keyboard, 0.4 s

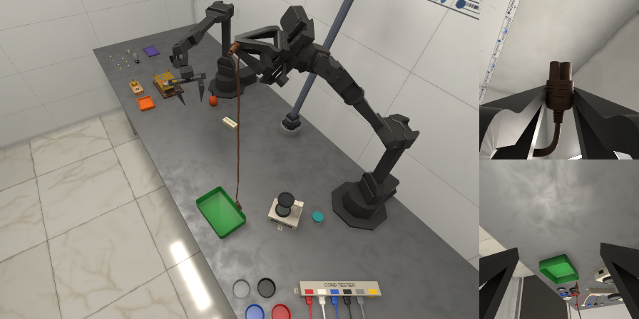R -183 704 871, 19 86 -46, 95 -5 30, 66. L 3 228 441, -93 -34 -15, 37 -86 -36, 19. Camera 926, 1 78 62, 100 -2 0

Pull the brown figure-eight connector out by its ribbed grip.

L> a17 f7 s23 k1 q2 j1 x10
